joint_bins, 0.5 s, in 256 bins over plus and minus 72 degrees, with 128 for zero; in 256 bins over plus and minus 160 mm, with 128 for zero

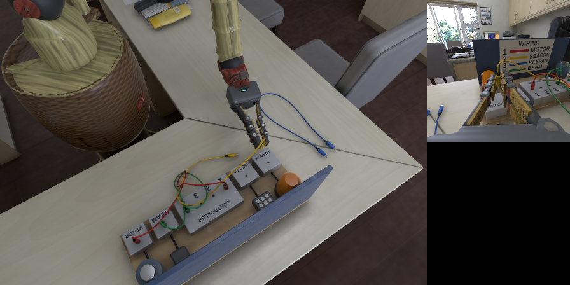R joints -15 50 26 99 -105 82 -6, 635 -113 147, 50 -86 -12, -86 -50 2, 11. Torso joints 253. Base. Camera 634 -511 814, -16 47 -87, 97 24 -5

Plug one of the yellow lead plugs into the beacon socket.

134 141 132 119 108 139 136 0 128 128 128 128
